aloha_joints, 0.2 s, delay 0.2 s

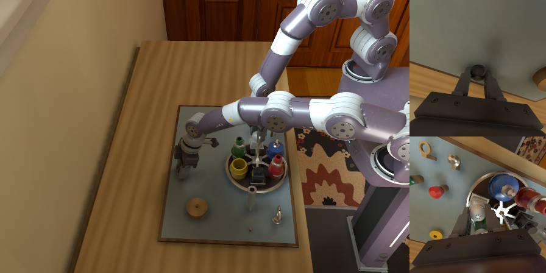R joints -21 23 47 88 0 23 -10, 395 -63 908, -1 -1 -100, -52 86 0, 33. L joints -18 85 5 37 -15 39 43, 656 37 827, 30 8 -95, -25 97 0, 33. Torso joints 775. Base. Camera 506 795 1873, 5 -66 -75, -100 -5 -3
[-0.310, 1.487, 0.089, 0.641, -0.269, 0.674, 0.750, 0.35, -0.364, 0.395, 0.818, 1.531, -0.007, 0.409, -0.174, 0.35, 0.775, 0.000, 0.000, 0.000]

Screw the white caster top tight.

[-0.310, 1.488, 0.089, 0.640, -0.269, 0.673, 0.749, 0.20, -0.360, 0.398, 0.815, 1.536, 0.011, 0.402, 0.710, 0.32, 0.775, 0.000, 0.000, 0.000]
